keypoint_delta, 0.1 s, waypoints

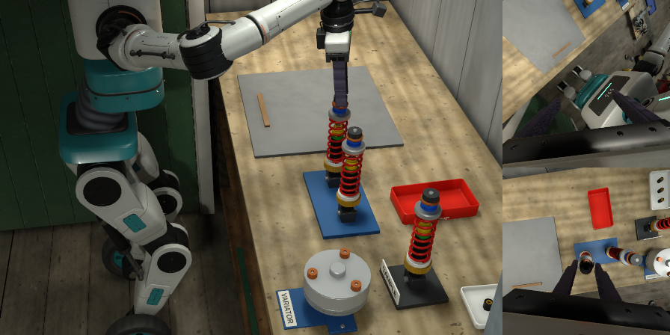R 192 861 1342, 11 99 -2, -15 0 -99, 42. L -125 658 1784, -21 91 -36, -36 -41 -83, 128. Base. Camera 1124, 0 62 78, 100 1 0

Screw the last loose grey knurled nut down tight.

R511499498477502503477502503 L500500500499499500499500500 B500500500
